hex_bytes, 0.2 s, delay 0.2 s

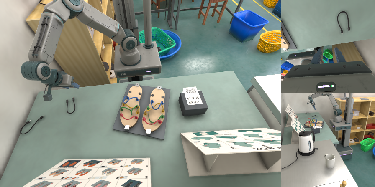R -404 545 441, 3 92 38, -100 2 4, 44. Camera 1516, -6 82 57, 100 8 0

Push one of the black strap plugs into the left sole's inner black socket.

8F392C9DD73B6436FA990
